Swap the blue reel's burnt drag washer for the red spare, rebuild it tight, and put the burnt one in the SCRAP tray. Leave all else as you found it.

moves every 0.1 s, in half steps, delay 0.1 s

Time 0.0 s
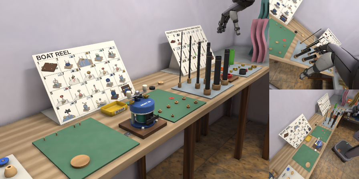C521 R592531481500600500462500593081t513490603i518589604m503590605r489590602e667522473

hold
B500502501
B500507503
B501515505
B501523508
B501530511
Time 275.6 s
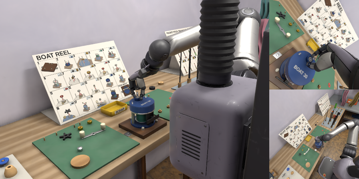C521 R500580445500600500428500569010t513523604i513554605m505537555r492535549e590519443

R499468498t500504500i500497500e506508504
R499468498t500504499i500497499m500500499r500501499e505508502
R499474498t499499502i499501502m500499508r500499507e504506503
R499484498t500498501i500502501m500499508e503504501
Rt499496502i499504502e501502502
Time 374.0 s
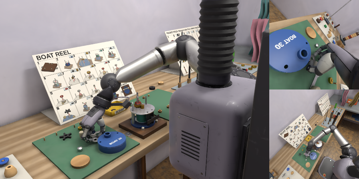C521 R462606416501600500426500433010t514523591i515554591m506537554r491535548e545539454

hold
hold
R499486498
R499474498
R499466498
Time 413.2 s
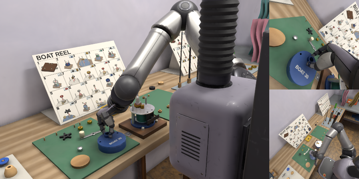C521 R473598413500600500429500570010t512524604i513555605m506538554r492535549e539511436

R499486498
R499488498
Re502502504
Rt502509498i501492498r499501499
Rt502510497i501491497m500500499
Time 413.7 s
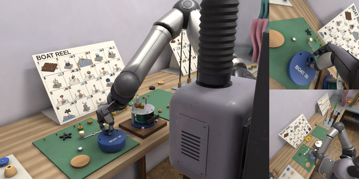C521 R473596413500600500429500570010t512524605i513555605m506538554r492535549e540510436

Rt502512497i501489497r500501498
Rt501515495i502486495
Rt501521492i503480492
Rt502522492
Ri504480492
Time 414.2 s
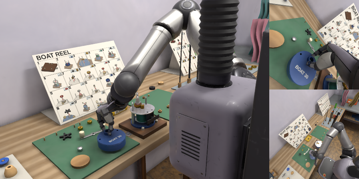C521 R473596413500600500429500570008t514525604i513554605m506538553r492536547e540510436

Rt501511496i502490497m500500499
Ri502490496
Rt499492503i497509503m499499509r500498509
Rt500502500i498500500m499499508r500498507
Rt499495502i497507502m499500508r500498507
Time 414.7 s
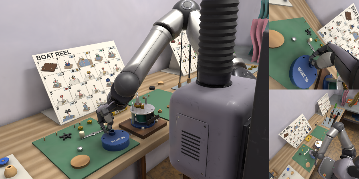C521 R473596413500600500429500570000t513535602i516544603m506537554r492535548e540510436

R499496498t500505499i500496499m500500502r500500501
R499488498t501512495i502489495m500500498r500501498
R503480501500502500500t502518492i503483492r500500497
R508478507500512500500t499493502i499505502m500500502r500500502
R513482513500522500500m500500502
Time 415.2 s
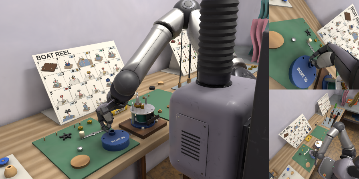C521 R473595413500600500429500570000t513537602i515544603m505537559r492534552e541510436

R515488517500528500500t499491502i498506502m500500503
R514494515499526498500t500495501i499503501
R509498509499518498500
hold
hold
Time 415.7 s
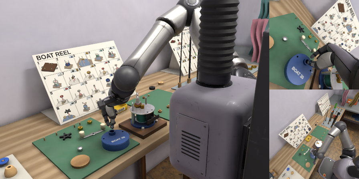C521 R476592416500600499442500581002t512528604i513550605m505536562r492534556e543508435

hold
Ri500501500
Rt500494502i500508502m500500506
Rt500482502i499520502m499506522
Rt500471501i504527501m498527538
Rt501468498i505526499m500547536
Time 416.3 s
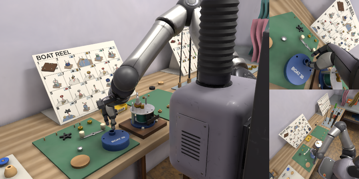C521 R476592417500600500443500582019t512518606i513563607m505538576r492534556e543508435

Rt501476497i506520497m501543521
Rt500487497i504513497m502528506
Ri502506498m501514500
hold
Ri500499500m500501499
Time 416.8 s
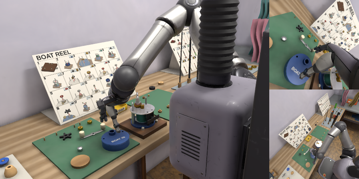C521 R476592417500600500443500582081t513490603i520588605m505587606r492534556e543508435

Rt500508501i500490501m500489500
Rt500511501i500485501
Rt500514501i500487500m500488500
Rt500512500i500489500m500488500
Rt500512500i500489500m500488500
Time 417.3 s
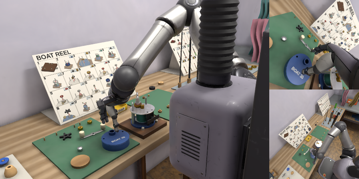C521 R476592417500600500443500582060t513502605i519574605m505576605r492534556e543508435

Rt500512500i500493500m500489500
Rt500505500i500495500m500495500
Rt500504500i500497500m500496500
Rt500503500
Rm500497499
Rt501511498i500494499m500494498r500500498
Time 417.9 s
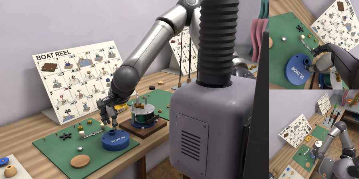C521 R476592417500600500443500582037t513514605i519564605m505563606r492534556e543508435

Rt500501500i500499500m501500500r500499500
Rm500502501r500499500
Rr500500501
hold
hold
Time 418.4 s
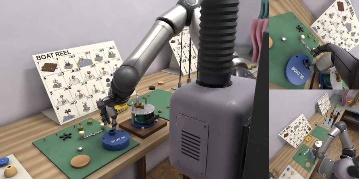C521 R476592417500600500443500582033t513516605i519562605m505563606r492534556e543508435

R502502499502502499500
R504506500
R504512500
R502516499
R502518499
R499520498
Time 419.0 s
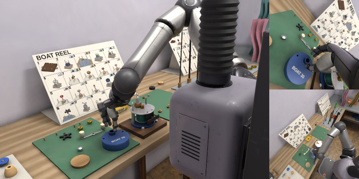C521 R477594417500600500443500582034t513516605i519562605m505563606r492534556e542508434

R499520498
R499520498
hold
hold
hold
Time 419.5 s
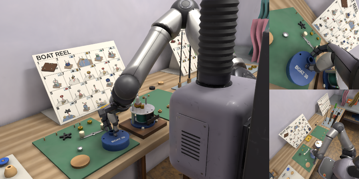C521 R477598417500600500443500582034t513516605i519562605m505563606r492534556e539509434

R500500500
hold
Rt500506500i500496500m500495500
Rt500512500i500489500m500488500
Rt500506499i500498499m500497499
Rt500503500i500497500m500497500
Rt500502499i500498499m500498499
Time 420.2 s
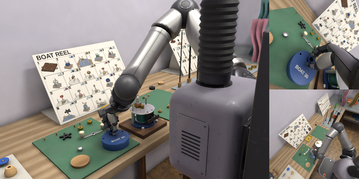C521 R477598417500600500443500582020t513523605i520556605m505556605r492534556e539510434

Rt501507499i500494500m500494499r500500499
Rt501513497i500492499m500492498r500500497
Rt501515495i499492498m500492497
hold
Rt501515495m500492497r500500498
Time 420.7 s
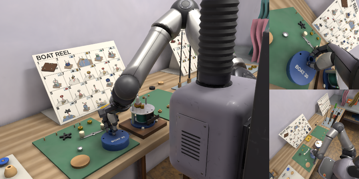C521 R477598417500600500443500582016t513525604i520553605m505554605r492534553e539510434

Ri499493498r500500498
Rt501514496r500500498
hold
Rr500500498
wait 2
R499494498r500501498
R499490498
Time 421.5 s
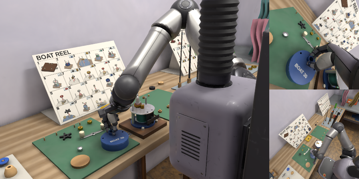C521 R477598417500600500443500582016t513525604i520553605m505553605r492534549e539510434

R499484498e509500504
R500484500
Rm500493498r500501499
hold
hold
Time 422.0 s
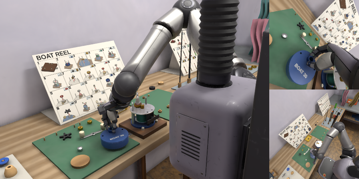C521 R477596417500600500443500582016t513525604i520553605m505553605r492535547e540509435

R501498497
hold
R501496497
R499486498
R499472498
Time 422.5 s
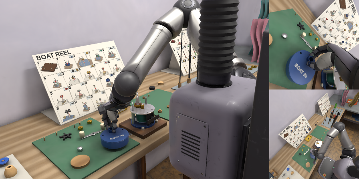C521 R477596417500600500443500582016t513525604i520553605m506553606r492536547e540509435

R500450500501496502500
R503430501499492503500
R505412506500488500500
R510404511500488500500e573488508
R515402517500486500500
